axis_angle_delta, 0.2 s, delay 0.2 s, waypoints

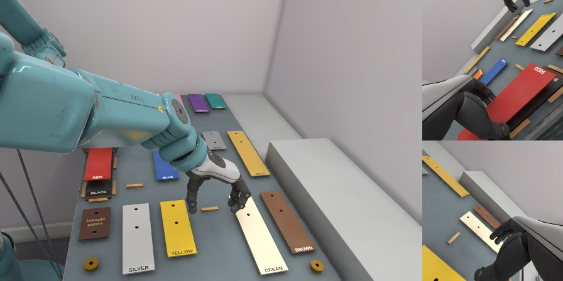R 560 -228 105, 0 0 -100, 100 0 0, 64, tips 15 7 125, 21 87 126, 4 87 125. L 333 60 61, 0 5 -100, -100 0 0, 52, tips 16 -14 125, 21 -81 126, 4 -82 127. Base. Camera 413 -629 512, 26 81 -52, 97 -24 10

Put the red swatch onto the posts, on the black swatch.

right position: 0.0 0.0 0.0; gripper: 6.5; thumb: 0.0 0.0 0.0; index: 0.0 0.0 0.0; middle: 0.0 -0.1 0.0
left position: 0.0 0.0 -1.2; rotation: -0.97 -0.17 -0.15 0.5; gripper: 3.8; thumb: 0.0 -0.6 0.0; index: 0.0 0.5 0.0; middle: 0.0 0.2 0.0
base: 0.1 0.0 0.0
